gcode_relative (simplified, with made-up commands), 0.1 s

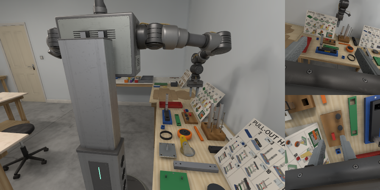R 392 -567 1008, 0 0 -100, -1 100 0, 35. L 469 72 1188, 0 -99 -15, -100 0 0, 110. Base. Camera -625 -291 1353, 94 13 -33, 13 -99 -2

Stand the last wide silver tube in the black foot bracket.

T1 G91 G1 X-12.9 Y-20.0 Z-0.4
